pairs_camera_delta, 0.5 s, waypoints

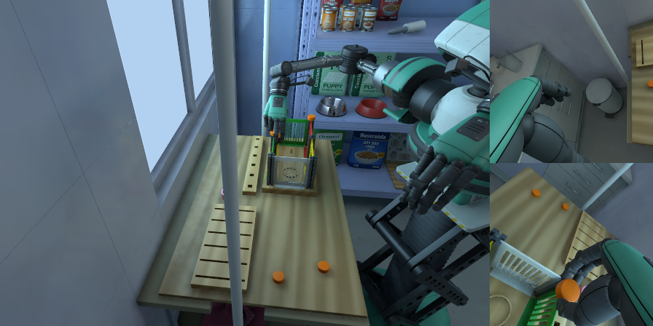R 120 -94 1035, 0 81 58, -17 58 -80, 23, tips 15 26 124, 24 63 125, 6 65 125, -10 43 56, -22 42 51. L 321 42 508, 1 81 59, 90 -27 35, 96, tips 15 12 123, 21 -106 124, 4 -106 125, -13 -107 122, -28 -104 102. Base. Camera 754, -1 -81 -59

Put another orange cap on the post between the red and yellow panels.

R: position x=+94 y=-33 z=+49 rotation rx=-0.8 ry=-26.6 rz=-20.1 grip=-15 thumb thumb_x=+1 thumb_y=+13 thumb_z=-3 index index_x=-2 index_y=-7 index_z=-2 middle middle_x=+1 middle_y=-6 middle_z=-2 ring ring_x=+0 ring_y=+0 ring_z=+0 little little_x=+1 little_y=-1 little_z=+1 | L: position x=+0 y=+0 z=+0 | base forward=+0 left=+0 turn_left=+0.0
